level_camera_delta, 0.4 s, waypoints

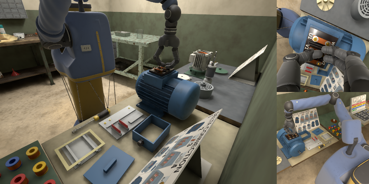R 161 270 747, -1 100 0, 91 1 -42, 0, tips 0 -12 159, 15 5 158, -15 13 160. Camera 534, 1 51 86, 100 -2 0

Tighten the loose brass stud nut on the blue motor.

R501498500500500500503t500497500i500503500m500503500
